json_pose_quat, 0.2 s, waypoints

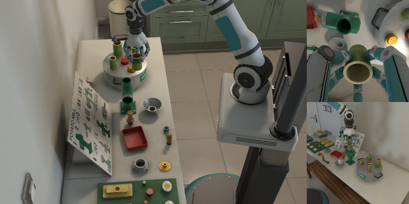R 569 -248 287, -1 1 -100, -49 -87 0, 42, tips 0 -29 146, 29 -9 146, 17 23 146, -17 23 146, -28 -9 147. Base. Camera 252 1108 1380, 12 -70 -71, -98 -18 1
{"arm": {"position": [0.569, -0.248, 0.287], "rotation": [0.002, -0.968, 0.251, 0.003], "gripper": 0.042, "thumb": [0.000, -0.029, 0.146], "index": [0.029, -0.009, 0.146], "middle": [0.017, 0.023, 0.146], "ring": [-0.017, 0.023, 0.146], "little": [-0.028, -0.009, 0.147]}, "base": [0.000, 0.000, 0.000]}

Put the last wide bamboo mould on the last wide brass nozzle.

{"arm": {"position": [0.597, -0.303, 0.292], "rotation": [0.000, -0.956, 0.293, 0.000], "gripper": 0.027, "thumb": [0.000, -0.021, 0.143], "index": [0.019, -0.005, 0.142], "middle": [0.010, 0.013, 0.141], "ring": [-0.010, 0.013, 0.141], "little": [-0.016, -0.004, 0.142]}}
